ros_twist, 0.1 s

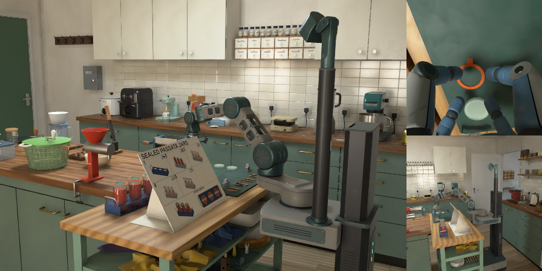R 670 -191 51, 2 0 -100, -52 85 -1, 57, tips 0 -38 158, 38 0 157, 0 38 157, -38 0 158. Base. Camera -393 1576 578, 49 -86 -17, -87 -49 1

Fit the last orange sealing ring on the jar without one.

twist: {linear: {x: 0.016, y: -0.016, z: -0.027}, angular: {x: 0.00, y: 0.00, z: 0.00}}
gripper: {position: 0.057}
thumb: {thumb_x: 0.000, thumb_y: 0.000, thumb_z: 0.000}
index: {index_x: 0.000, index_y: 0.000, index_z: 0.000}
middle: {middle_x: 0.000, middle_y: 0.000, middle_z: 0.000}
ring: {ring_x: 0.000, ring_y: 0.000, ring_z: 0.000}
cmd_vel: {linear: {x: 0.000, y: 0.000}, angular: {z: 0.00}}
